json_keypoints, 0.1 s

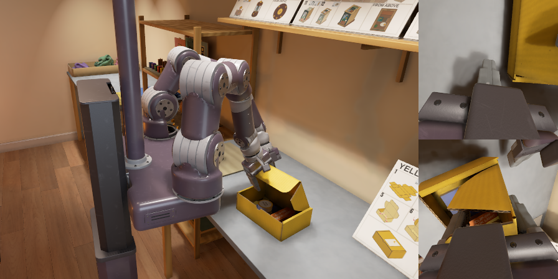R 411 50 126, 45 5 -89, 88 14 45, 70. L 504 117 71, 21 -44 -87, -98 -14 -16, 0. Base. Camera -186 -860 756, 35 85 -40, 93 -37 2
{"right": {"points": [356.5, 43.7, 232.5, 371.0, 44.0, 105.2, 450.2, 56.2, 145.9]}, "left": {"points": [478.4, 170.0, 175.8, 494.1, 115.5, 69.6, 513.6, 118.3, 72.9]}, "base": [0.0, 0.0, 0.000]}

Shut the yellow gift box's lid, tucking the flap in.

{"right": {"points": [359.0, 42.9, 230.5, 373.0, 43.5, 103.6, 450.3, 55.2, 142.1]}, "left": {"points": [478.4, 169.9, 175.7, 493.9, 115.2, 69.4, 513.9, 118.2, 72.8]}}
